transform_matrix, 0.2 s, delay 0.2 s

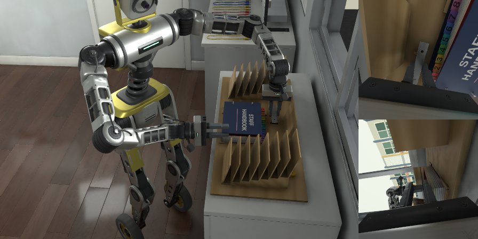R 434 70 949, 70 71 0, 6 -6 -100, 26. L 482 310 929, 0 0 -100, -77 -63 -1, 19. Base. Camera 1175 -779 1894, -60 51 -62, 67 74 -5
right matrix: 0.712 0.059 0.699 0.434 -0.697 -0.062 0.715 0.070 0.086 -0.996 -0.003 0.949; gripper: 0.026
left matrix: 0.634 -0.774 0.005 0.482 -0.774 -0.634 0.003 0.310 0.001 -0.006 -1.000 0.929; gripper: 0.019
base: 0.000 0.000 0.000

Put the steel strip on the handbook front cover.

right matrix: 0.710 0.058 0.702 0.425 -0.698 -0.070 0.712 0.026 0.090 -0.996 -0.009 0.979; gripper: 0.030
left matrix: 0.774 -0.633 -0.001 0.466 -0.633 -0.774 0.000 0.305 0.000 0.001 -1.000 0.961; gripper: 0.000
